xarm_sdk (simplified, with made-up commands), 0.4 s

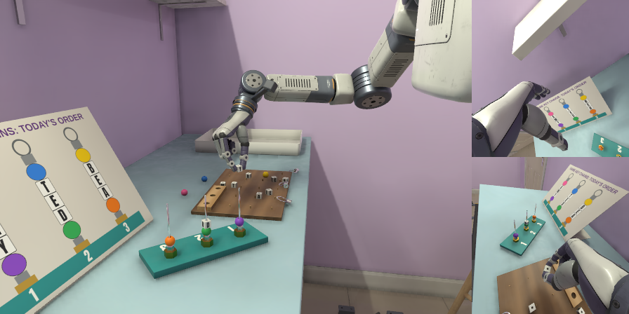R 460 -276 112, -25 24 -94, 71 70 -1, 3, tips 15 34 124, 16 58 125, 6 45 65, -10 42 58, -22 42 52. L 624 -19 495, 0 0 -100, -100 0 0, 96, tips 15 12 123, 21 -106 124, 4 -106 125, -13 -107 122, -28 -104 102. Camera 281 565 364, 21 -94 -26, -98 -21 -2
right.set_servo_cartesian([460.4, -275.6, 112.1, -179.4, -19.9, 134.6])
right.set_gripper_position(23)
right.move_thumb(15.4, 33.8, 124.1)
right.move_index(16.4, 58.0, 125.5)
right.move_middle(6.3, 44.9, 64.6)
right.move_ring(-10.2, 42.0, 57.5)
right.move_little(-21.6, 41.6, 52.1)
left.set_servo_cartesian([624.5, -18.9, 495.2, 180.0, 0.0, -90.0])
left.set_gripper_position(850)
left.move_thumb(15.1, 12.0, 123.1)
left.move_index(21.1, -105.7, 124.2)
left.move_middle(4.0, -106.2, 125.3)
left.move_ring(-12.5, -106.9, 121.5)
left.move_little(-28.1, -104.4, 102.2)

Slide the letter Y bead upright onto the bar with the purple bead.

right.set_servo_cartesian([440.3, -180.2, 138.5, -179.7, -20.3, 134.0])
right.set_gripper_position(2)
right.move_thumb(16.4, 44.3, 121.2)
right.move_index(17.2, 48.1, 121.6)
right.move_middle(6.3, 44.7, 63.0)
right.move_ring(-10.0, 42.5, 56.7)
right.move_little(-21.1, 41.6, 51.7)
left.set_servo_cartesian([624.7, -18.9, 495.0, 180.0, 0.0, -90.0])
